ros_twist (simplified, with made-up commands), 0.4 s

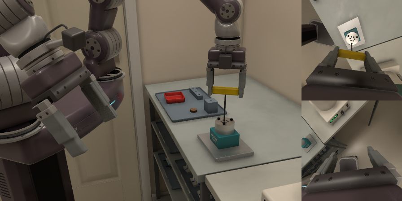R 322 -245 280, 47 11 -87, 8 -99 -8, 94. L 449 205 192, -1 -1 -100, 100 7 -1, 75. Base. Camera 601 -594 503, -41 83 -38, 91 41 -7

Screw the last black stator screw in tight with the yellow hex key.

right_twist: {linear: {x: 0.000, y: 0.000, z: 0.000}, angular: {x: 0.00, y: 0.00, z: 0.00}}
right_gripper: {position: 0.094}
left_twist: {linear: {x: -0.006, y: -0.006, z: -0.001}, angular: {x: 0.03, y: 0.01, z: 2.23}}
left_gripper: {position: 0.065}
cmd_vel: {linear: {x: 0.000, y: 0.000}, angular: {z: 0.000}}
